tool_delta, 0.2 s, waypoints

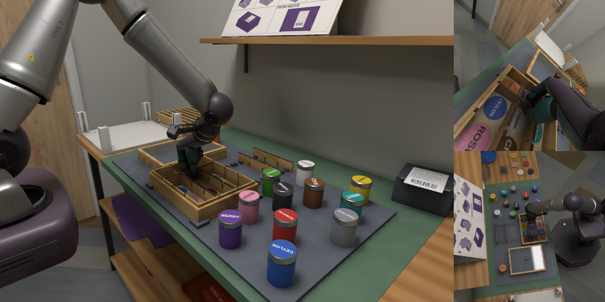R -106 350 716, 1 100 5, -64 -3 77, 1, tips 15 39 124, 22 55 125, 5 55 125, -10 40 66, -21 39 60. Base. Camera 394, 0 37 93, 100 1 0

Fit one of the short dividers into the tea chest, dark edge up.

R500500501500500500501t500499500i500501500m500501500l500500500 B500500500
